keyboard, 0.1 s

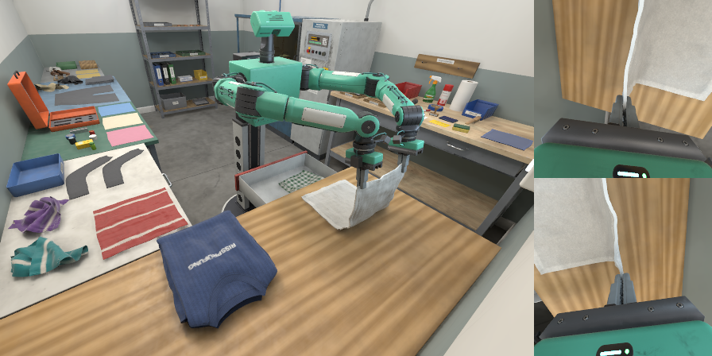R 340 490 667, 12 97 -20, 53 -24 -81, 3. L 551 508 803, 13 97 -20, -53 24 81, 3. Base. Camera 1555, 2 58 82, 100 -3 0

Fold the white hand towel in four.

R> a4 f7 w9 k1 l1 x2 L> a4 f8 w8 k1 x3
